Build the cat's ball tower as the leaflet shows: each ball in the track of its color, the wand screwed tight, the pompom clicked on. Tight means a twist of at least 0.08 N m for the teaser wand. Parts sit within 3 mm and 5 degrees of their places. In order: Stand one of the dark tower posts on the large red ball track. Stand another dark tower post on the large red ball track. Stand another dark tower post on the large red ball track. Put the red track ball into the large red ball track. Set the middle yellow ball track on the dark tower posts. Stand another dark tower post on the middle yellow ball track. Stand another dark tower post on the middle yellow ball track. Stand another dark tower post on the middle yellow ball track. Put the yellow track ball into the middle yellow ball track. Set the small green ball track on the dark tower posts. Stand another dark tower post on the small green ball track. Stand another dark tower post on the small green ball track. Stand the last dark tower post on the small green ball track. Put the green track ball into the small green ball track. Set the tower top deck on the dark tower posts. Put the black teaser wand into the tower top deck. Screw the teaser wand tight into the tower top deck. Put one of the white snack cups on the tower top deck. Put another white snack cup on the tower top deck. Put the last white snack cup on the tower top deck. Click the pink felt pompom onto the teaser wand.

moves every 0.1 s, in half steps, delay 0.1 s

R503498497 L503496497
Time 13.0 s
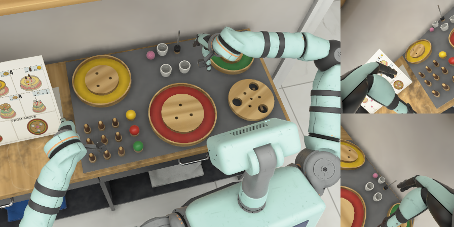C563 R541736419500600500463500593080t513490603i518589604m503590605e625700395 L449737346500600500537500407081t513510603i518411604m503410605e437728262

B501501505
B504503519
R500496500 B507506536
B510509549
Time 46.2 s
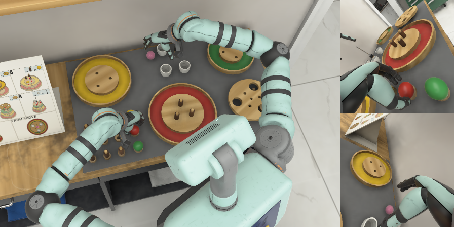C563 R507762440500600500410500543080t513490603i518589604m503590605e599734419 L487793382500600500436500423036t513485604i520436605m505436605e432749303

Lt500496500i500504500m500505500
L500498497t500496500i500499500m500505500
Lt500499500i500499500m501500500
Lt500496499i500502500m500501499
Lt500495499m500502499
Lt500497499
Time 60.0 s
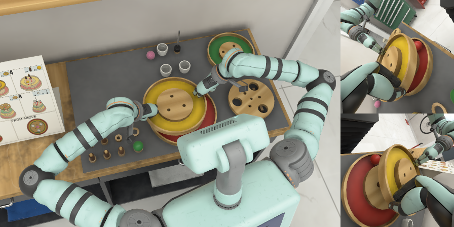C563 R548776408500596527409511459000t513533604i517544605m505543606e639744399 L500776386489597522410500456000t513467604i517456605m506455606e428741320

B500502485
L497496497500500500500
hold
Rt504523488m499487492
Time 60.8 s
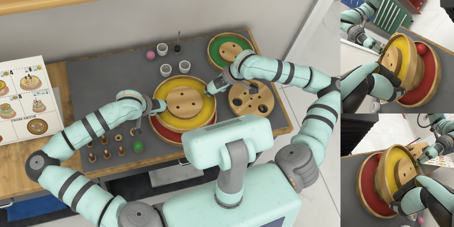C563 R555776409502596527407511465000t513533604i517544605m505543605e644744394 L505776389491597522407500462000t514467604i517456605m507455606e430741328

R503518497505500503500 L502518499505500503500
R504518499507502502500 L502518499505500503500
R502514499 L500514497
R500512497 L500512497
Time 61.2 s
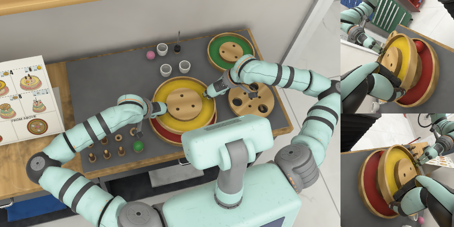C563 R555781409500595530407511465000t513533604i517544605m505543605e646747392 L506781389489596526407500462000t513467604i517456605m505455606e430744327

R500512497500500500500 L500512497
R502510499 L499510498
R502504499 L499504498
L500500497
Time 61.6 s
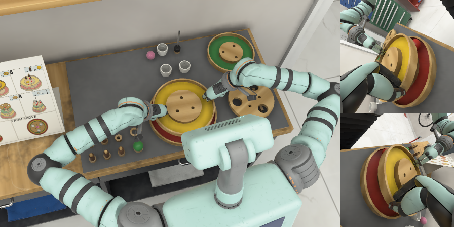C563 R555784409500595530407511465000t513533604i517544605m505543605e646749392 L506784389489596526407500462000t513467604i517456605m504456606e430746327

hold
hold
Rt503518492i500490495m499490494 L499496498t502480492i500510496m500512494
R502494499t501506498i500496499m500497499 L499494498t501493498i500503499m500504498
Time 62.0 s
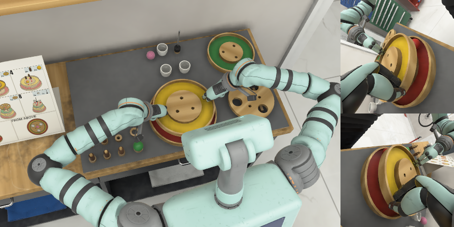C563 R555784409500595530407511465000t513532604i517544604m505543605e646749392 L506784389489596526407500462000t512467604i517456605m504456606e430747327

Rt500499500i500501500m500501500 Lt500501500i500499500m500499500
R500490497t499499500i500501500m499501500 L500490497t500501500i499499500
R500476497t500498500i500501500m500501500 L500476497t500502500i499499500m500499500
R501464502t500498500i500502500m500502500 L498464494500502500500t500502499i499498499m500498499
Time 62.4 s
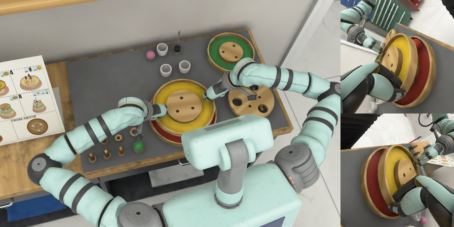C563 R555783409500595531407511465002t513530604i517546605m506545606e646749392 L506783389489596526407500462003t512469605i517454605m504453607e430746327

R509466516497508500500t500495500i499506500m500507500 L486466483496506498500t500505499i500494499m500494499
R515474537493516501500t500491500i500511500m500511500 L470474471492514496500t500510500i501488500m500488499
R526490562490522501500m500510499 L450488453486522496500t500510501i502488501m501489500
R535506581489528499500i501506500 L434504441482526494500i502492501
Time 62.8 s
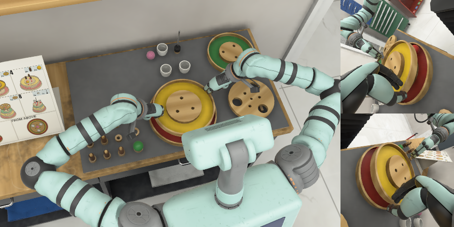C563 R557777415502596527404510473016t513525604i517553605m506553606e647745392 L501777384492597523405500470017t512475604i517446605m504446605e427741324

R541514591487532500500m499503500 L426512434479528494500i502496500
R543516597487534503500 L423516431479530497500
R544518599488534505500m498501500 L430518433479528500500
R544518599490534503500t499500501 L439518444480526498500
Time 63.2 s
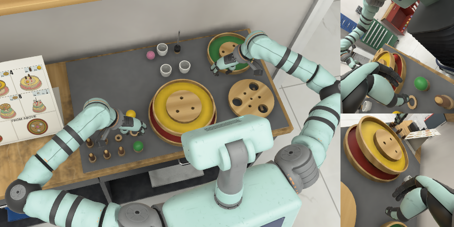C563 R567781436506599515400507496023t513521604i517557605m505557605e647745392 L485780370499600510400500491027t512480605i519441605m505441606e421740308

R544518599490536503500 L457524458484520500500
R542520596488534505500 L472528474490512501500
R541520588491532505500 L486518486
R536520577494528505500
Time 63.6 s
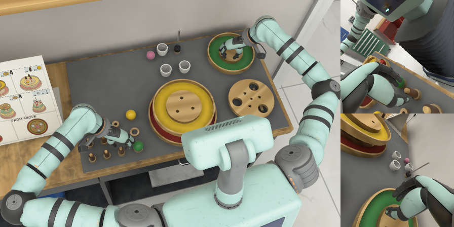C563 R576786457504600503402504521024t512521605i517557605m503558605e642748395 L476786362500600501400500503027t512480605i520440605m505441606e419740301

R525524555495520504500
R516526531498512501500
R508516512502506499500
R501504502
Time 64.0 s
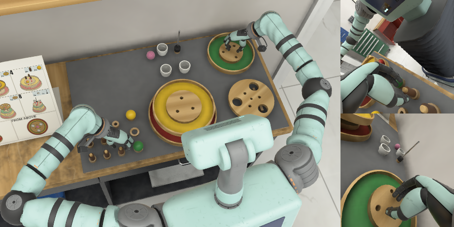C563 R581791468502600499406502533024t512521605i517557605m503558605e636751398 L476786362500600501400500503027t512480605i520440605m505441606e419740300

hold
hold
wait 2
R502496499 L502498499
hold
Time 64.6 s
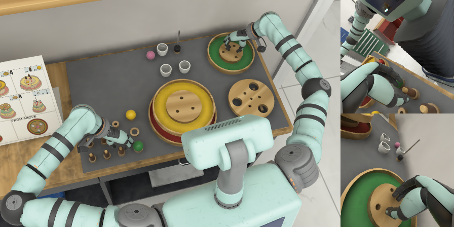C563 R581792468503600499406503533024t512521605i517557605m503558605e635752398 L476786362500600500400500503027t512480605i520440605m505441606e419740300

L500498500
hold
hold
hold
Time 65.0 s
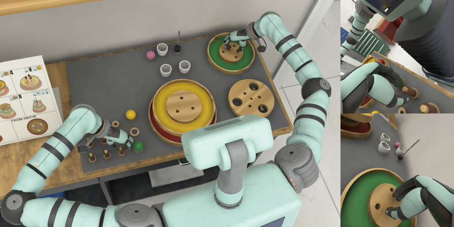C563 R581792468503600499406503533024t512521605i517557605m503558605e635752398 L476786362500600500400500503027t512480605i520440605m505441606e419740301

L500510497t500492499i500504500m500506499
L500524497498500501500
L500530497i500504500
L500528497t500496500i500504500m500505500
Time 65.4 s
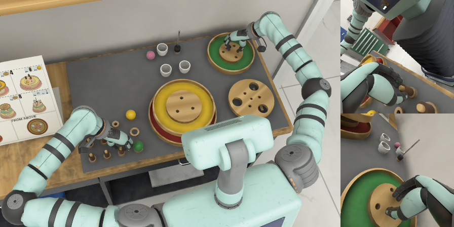C563 R581792468503600499406503533024t512521605i517557605m503558605e635752398 L476790362500600500400500503017t512474604i520443605m505445605e419742301

L500516497t500497500i500504500
Lt500497500i500505500m500504500
Lt501499500i500501500m501500500
L500498497t501494498i500501499m500501499
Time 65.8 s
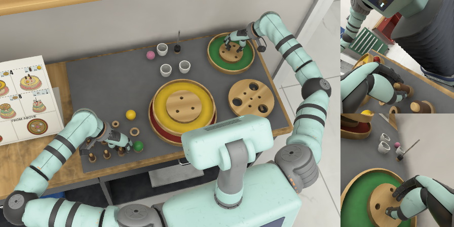C563 R581792468503600499406503533024t512521605i517557605m503558605e635752398 L476793362500600500400500503013t512473605i520447606m505449605e419744301

Lt501492498i500502499m500502499
hold
Lt501492498i499505499m500504499
L500496497
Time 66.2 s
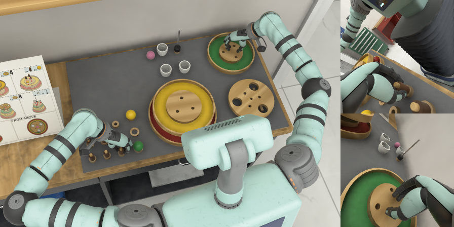C563 R581792468503600499406503533024t512521605i517557605m503558605e635752398 L476793362500600500400500503012t512471604i520446605m505449605e419744301

L500486497
L503472500
L511462504
L522454513
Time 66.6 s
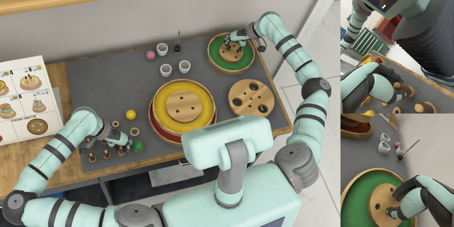C563 R581792468503600499406503533024t512521605i517557605m503558605e635752398 L477790362500600500400500503011t512471604i520446605m505449605e419743301

L540450526
L558450537
L570450545
L577450550
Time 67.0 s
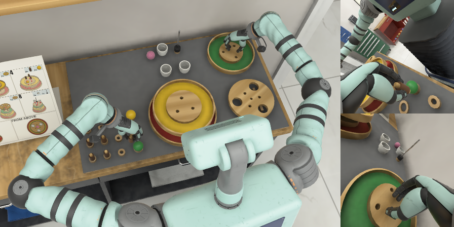C563 R581792468503600499406503533024t512521605i517557605m503558605e635752398 L487779369499600499400499503011t512471604i520446605m505449605e422741311

L582456554
L585464554
L586474555
L585486557502500499500e566494581
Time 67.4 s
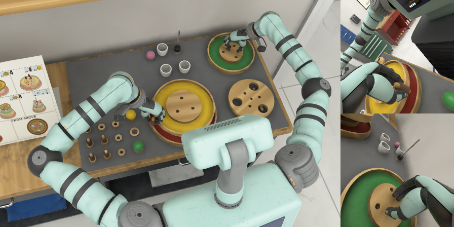C563 R581792468503600499406503533024t512521605i517557605m503558605e635752398 L505771381499600499400499503011t513471604i520446605m505449605e431739331

L578496552
L569502544
L549510530
L528518518
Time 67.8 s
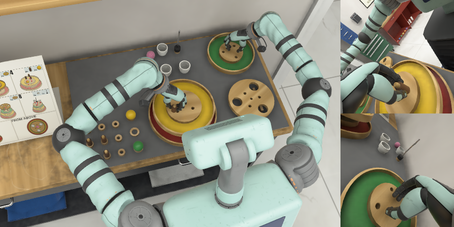C563 R581792468503600499406503533024t512521605i517557605m503558605e635751398 L522771392499600498400499504011t513471604i520446605m505449605e445738346

L512514508
hold
hold
hold
hold
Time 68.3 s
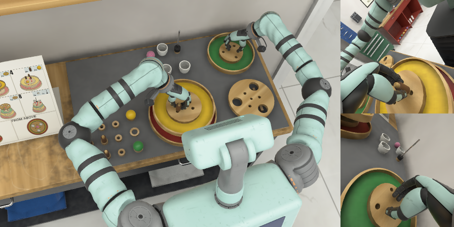C563 R581792468503600499406503533024t512521605i517557605m503558605e635751398 L524774394499600499400499503011t513471604i520446605m505449605e449740349

hold
L497496497
hold
L499498496
L499498496
hold
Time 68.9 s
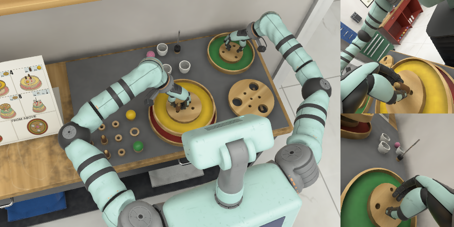C563 R581792468503600499406503533024t512521605i517557605m503558605e635751398 L524774394500600499400500503011t513471604i520446605m505449605e449740349

hold
L497502500497500497500
L496508501498500494500
L497510500499500496500
L499510498499500498500
